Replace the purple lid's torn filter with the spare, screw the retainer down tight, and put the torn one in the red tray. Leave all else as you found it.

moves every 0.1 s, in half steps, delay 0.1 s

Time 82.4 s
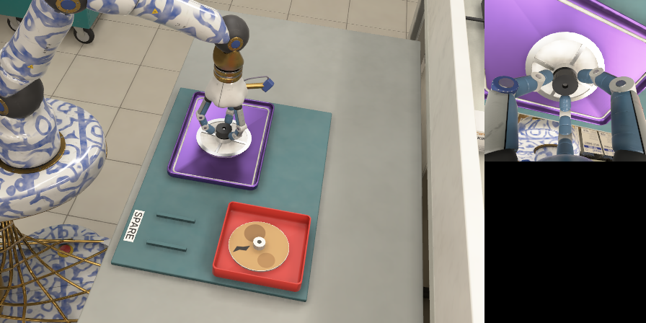C546 R506755519500600500477500403040t500472645i524514646m475514646e435658500

R502500499503386501500t500497501
R500500500503388501500e506512469
R500500500501386502500m499501500
R499500498501386502500
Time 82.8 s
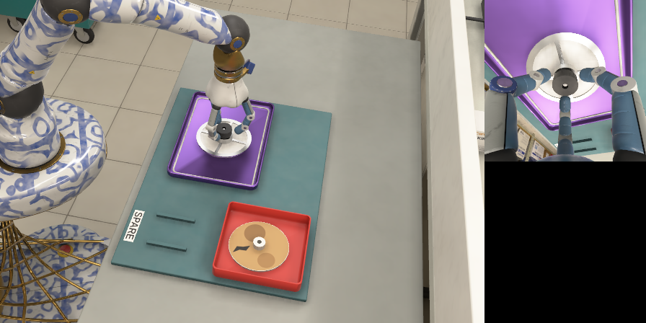C546 R506755519499600500556500417045t500469646i527515646m473515646e436660494

R500500500503386501500e508518464
R500500500503386501500
R502500499501386502500e510522460
R500500500500386500500
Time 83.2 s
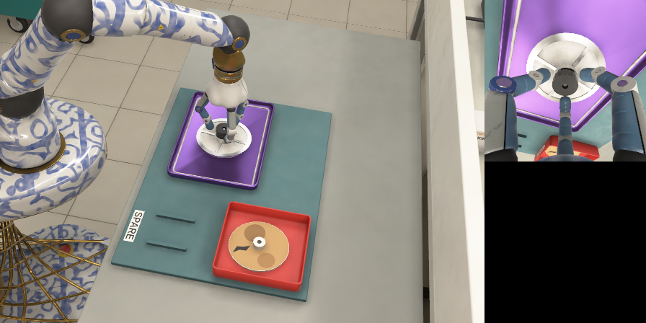C546 R506755519499600500599501486046t500469646i527515646m473516646e438663487

R500500500503388501500e510526460
R498500501501388502500
R500500500501386502500e515534460
R500500500501388502500
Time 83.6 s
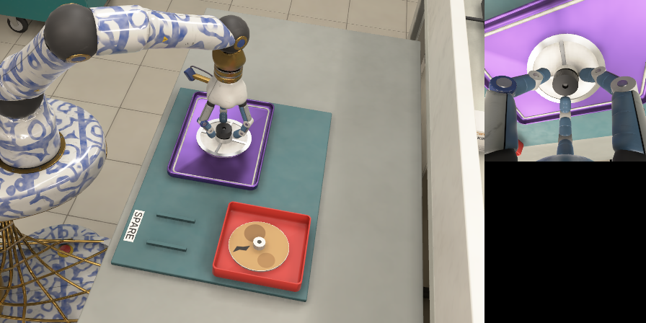C546 R506755519499600500577501564047t500469646i527515646m473516646e440668479

R502500499503388501500
R500500500501388502500e516538467
R500500500500386500500
R500500500500386500500
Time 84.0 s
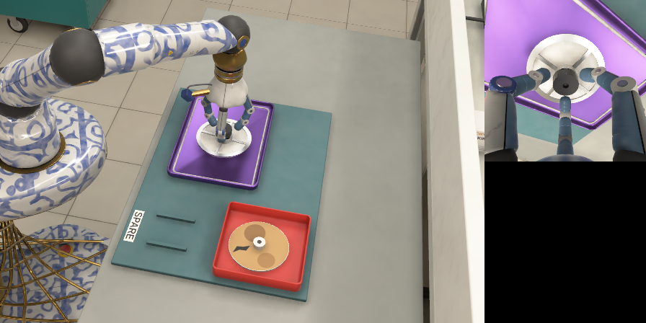C546 R506755519499600500506500600047t500469646i527515646m473516646e443676471

R500500500501388502500e516540473
R500500500501386502500
R500500500503386501500
R498500501501388502500e515542480
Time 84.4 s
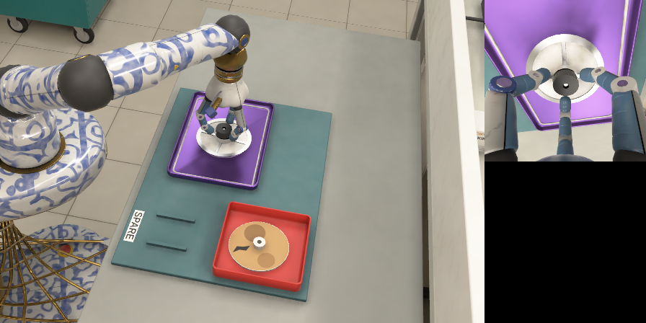C546 R506755519499600500430500571047t500469646i527515646m473516646e446684465

R500500500501388502500
R501500502501388502500
R499500503503386501500e516538486
R500502500503386501500
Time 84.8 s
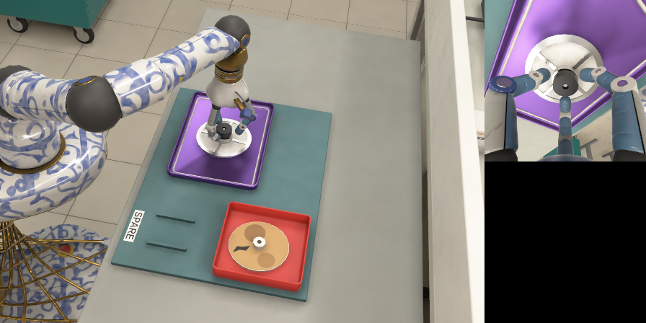C546 R506755519499600500400499496047t500469646i527515646m473516646e449692462

R500502500500394500500
R498500501500434500500e509522496
R500498500500476500500
R501500497500496500500
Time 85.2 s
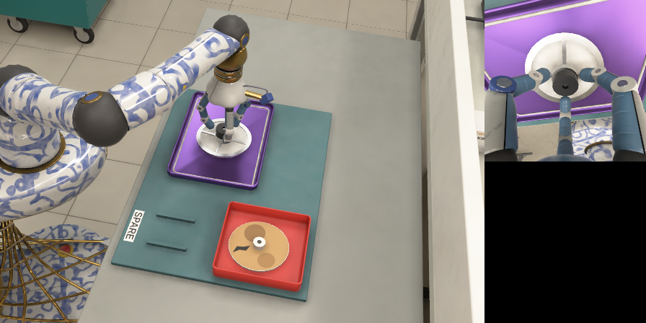C546 R506755519499600500426499433047t500469646i527515646m473516646e452699459

R500500500
Rt500502500i498499500m502499500
Rt500507500i493496500m506496500
Rt500511500i490494500m510494500
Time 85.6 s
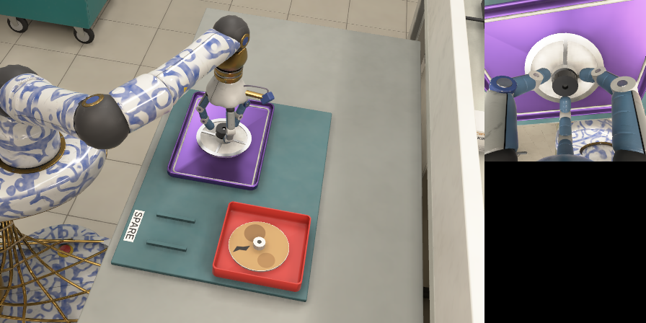C546 R506755519499600500427499432045t500470646i526515646m473516646e452699459

R500500500t500511500i491495500m510494500
Rt500502499i496497498m504498498
Rt500512494i483490490m517491491
R500502500500508500500t500522487i471483479m529484480
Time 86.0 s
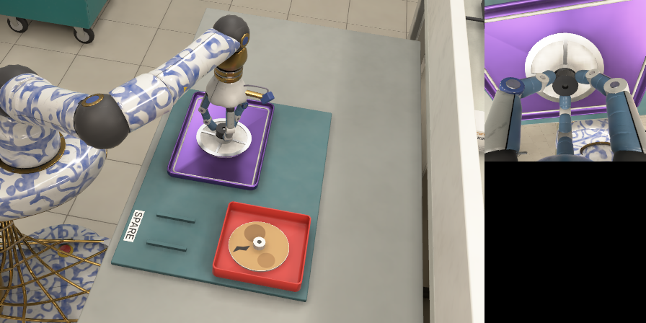C546 R506755519499600500427499432032t500476647i521512647m479512647e452699459

R500500500500546500500t500527485i466481475m533481476
R500500500499586498500i467481476
R500500500499608498500t500525486e489468509
R500500500499614498500i467482476
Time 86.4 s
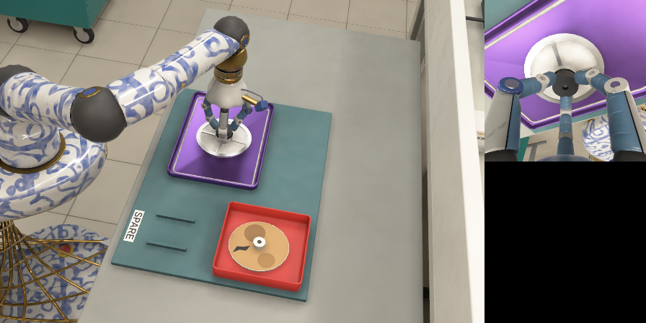C546 R506755519499600500406499467028t500478645i520511645m481512645e451696460

R500500500500614500500m530480478
R500500500500614500500e488464517
R500500500497614499500
R500500500497614499500e487464519
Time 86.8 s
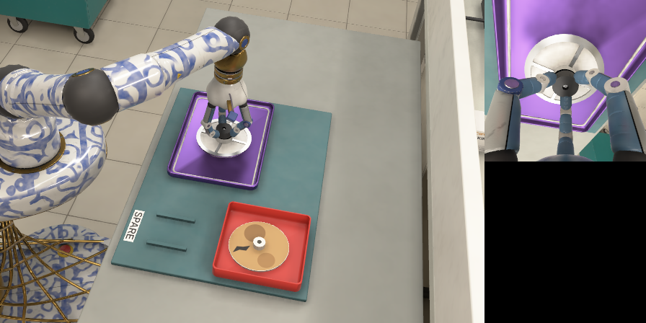C546 R506756519499600500412499548028t500478645i520510645m481512645e448688463

R500500500499612498500
R500500500499612498500
R500500500499614498500e486464526
R500500500499614498500i466484476
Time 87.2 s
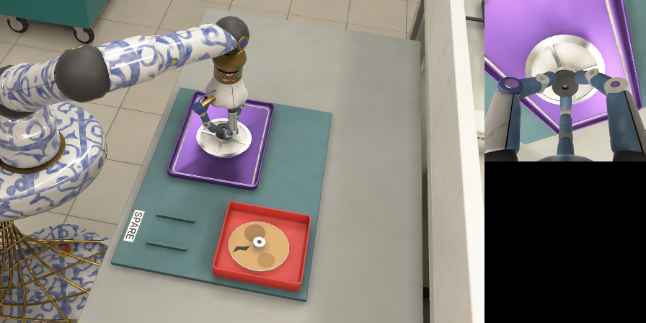C546 R506756519499600500475500597028t500478645i520510645m481512645e445680468

R500502500500614500500
R500502500498614501500e489466534
R502502499497614499500
R502502499497614499500
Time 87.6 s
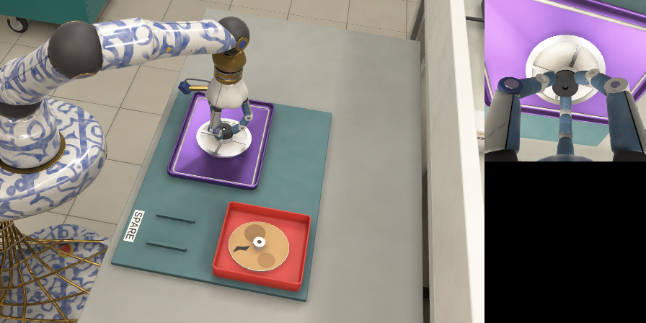C546 R506756519499600500555501584028t500478645i520511645m481512645e442673474

R500502500497614499500e490472535
R502502499499612498500
R502502499499612498500
R500502500497612499500e492480536
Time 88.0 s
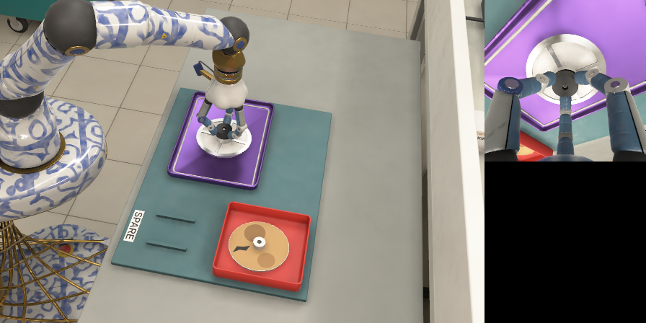C546 R506756519499600500599501516028t500478645i519510645m481512645e439666482

R500504500498614501500
R500504500500612500500
R500504500497612499500
R500504500497612499500e496488530
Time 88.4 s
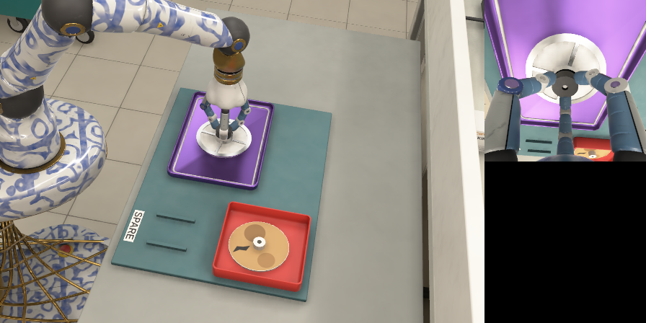C546 R506756519499600500578501438028t500478645i519510645m481512645e437662490

R500504500498614501500i466484477m530480478
R499504498500614500500
R500504500497612499500
R500504500497612499500e499494522
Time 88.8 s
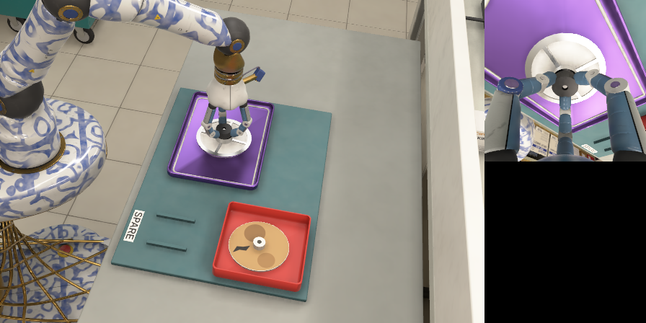C546 R506756519499600500507500400028t500478645i519511645m480511645e436659496

R500506500498612501500
R500506500498612501500
R498506501498614501500
R498506501498606501500
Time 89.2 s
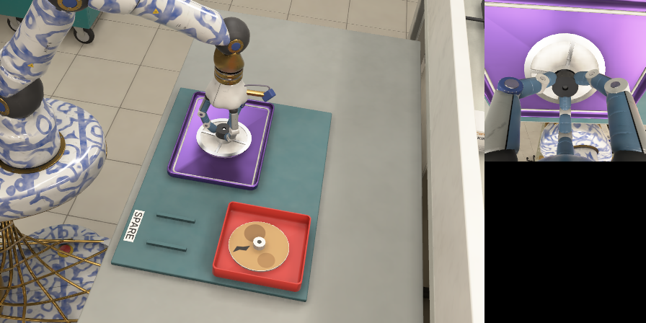C546 R506756519499600500432499427028t500478645i519511645m480512645e436658502

R500506500498568501500
R500506500500526500500
hold
Ri466485477m529478478
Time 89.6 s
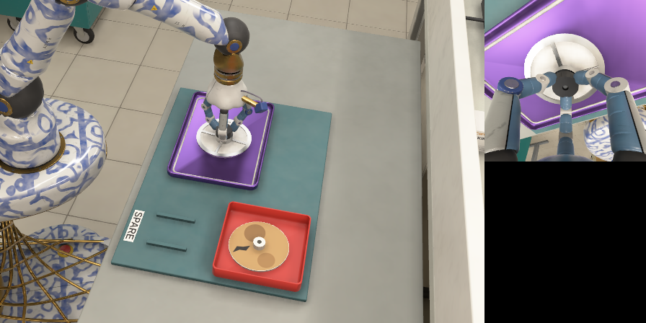C546 R506756519500600500408500460028t500478645i519510645m481513645e435657505

R500506500498502501500
R500506500498510501500
R498506501501518502500e503500512
R498508501501522502500e502498528
